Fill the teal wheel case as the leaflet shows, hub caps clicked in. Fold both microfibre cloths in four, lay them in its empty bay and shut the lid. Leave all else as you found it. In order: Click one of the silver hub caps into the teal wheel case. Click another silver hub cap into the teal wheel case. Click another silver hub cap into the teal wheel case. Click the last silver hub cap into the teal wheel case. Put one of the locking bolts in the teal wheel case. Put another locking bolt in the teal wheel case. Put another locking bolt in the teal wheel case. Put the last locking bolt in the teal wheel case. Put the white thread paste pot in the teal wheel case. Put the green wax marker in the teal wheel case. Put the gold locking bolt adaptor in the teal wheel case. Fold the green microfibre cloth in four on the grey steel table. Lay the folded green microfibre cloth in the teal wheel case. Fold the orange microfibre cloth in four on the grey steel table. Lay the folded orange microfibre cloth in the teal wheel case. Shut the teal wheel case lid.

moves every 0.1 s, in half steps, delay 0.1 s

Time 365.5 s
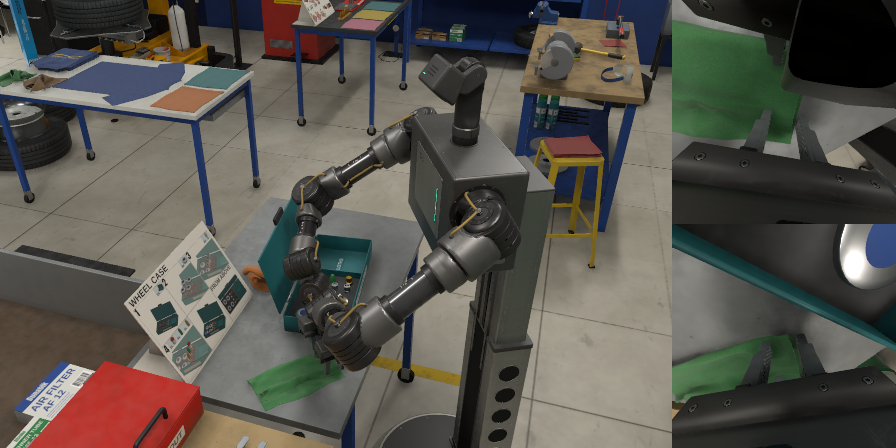C533 R486828589508599485589500545036e480736656 L494829573492599515589501545036e506737505

R501502498 L500504500
R501504498
R500504500 L500504500
hold
R502506501 L499506502
R500506500500500500495 L498506501502500499496
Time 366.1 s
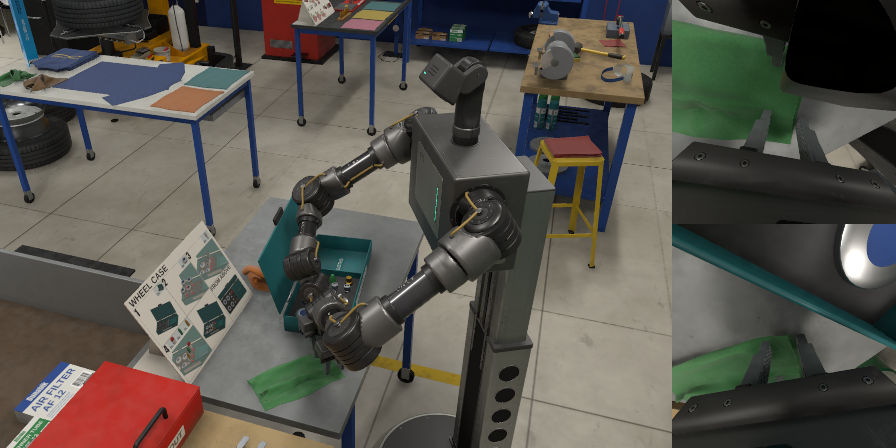C533 R486828589507599484589500545036e480736656 L494829573492599515589501545036e506737505

R498506499 L498506499
R496506499501498498492 L497506497501500498490
R496506499 L495506497
R494506498501500498496 L495506497500500500497
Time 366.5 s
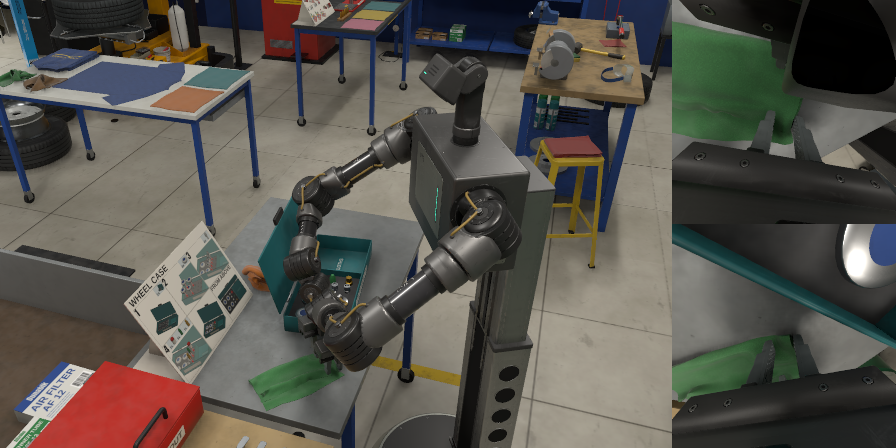C533 R485828589507598484589501545027e480736656 L494829573492599515589500545026e506737505

R494506498 L495506497
R494506498500500500495 L495506497501500498496
R494504498 L493506496
R494506498501500498496 L493506496500500500495
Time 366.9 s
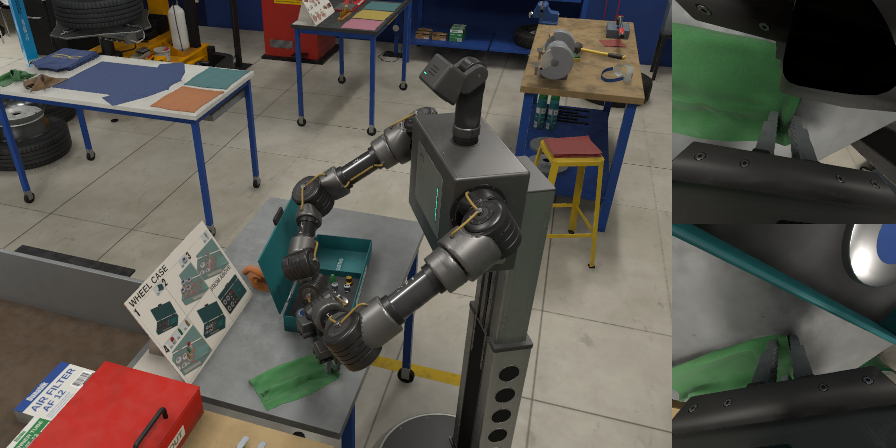C533 R485828588508598484589500545018e480735655 L493829572492599515590501544018e506737505

R492506498 L495506497
R494506498500500500496 L497506497500500500497
R494506498 L495506497
R494506498500500500497 L495506497501500498497
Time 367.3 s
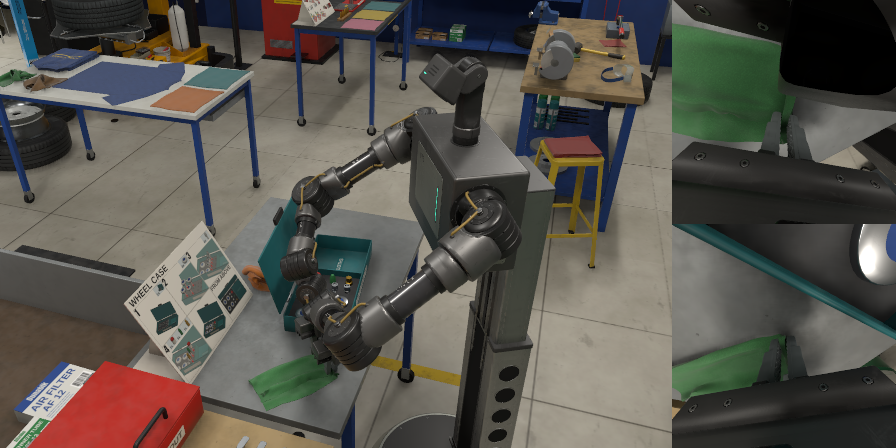C533 R484828588508598484589500545010e480735655 L492829572492599515590501544011e506737504

L493506496
R494506498
R494506498 L495508497
R494506498 L495506497
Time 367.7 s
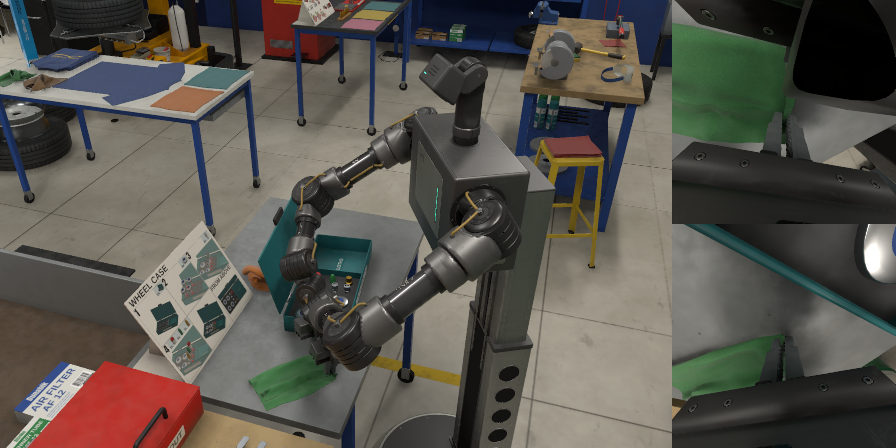C533 R483828587508598484589500545005e480735654 L491829571492599515590500544008e506736504

R496506501
L497508497
hold
hold
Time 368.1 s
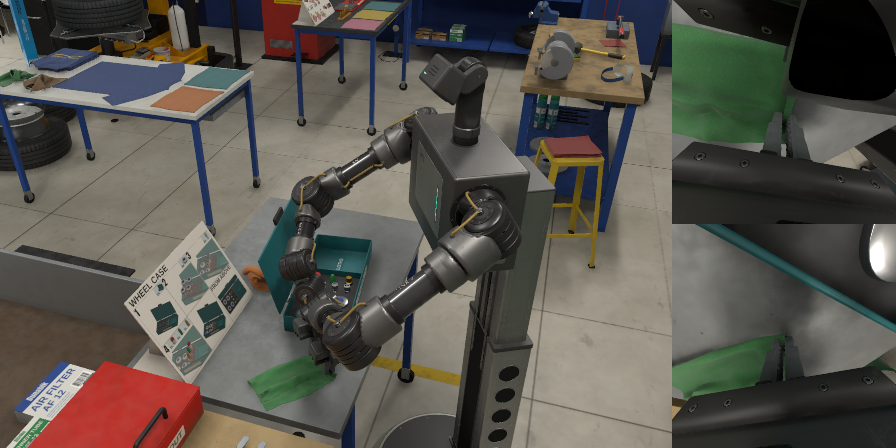C533 R482828587508598484589500545005e479735654 L490829571492599515590500544008e506736504

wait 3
R498504499 L499506498
hold
hold
L501504498
hold
R499502502
R498498501 L499500498
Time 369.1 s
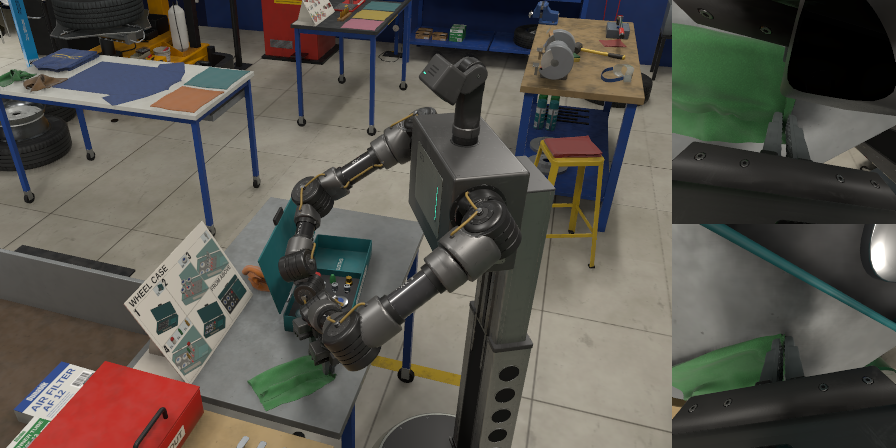C533 R482828587508598484589500545005e479735654 L490829571492599515590500544007e506736504

R498494499 L499494498
R496486499 L499486498
R496478499500500500495 L498480499500500500495
R496474499 L496474499
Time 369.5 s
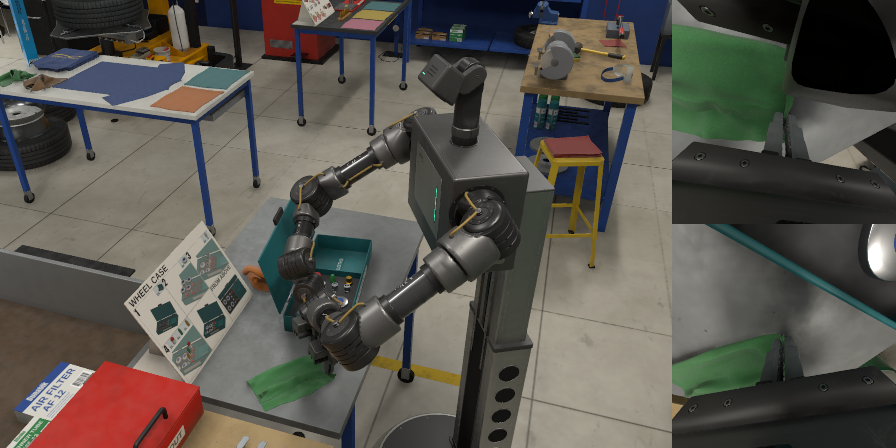C533 R482827587508598484589500545004e479734654 L490827571492599515590500545006e505735504

R498472499 L497474497
R496476499 L497476497
R496480499 L499480498
R498488499
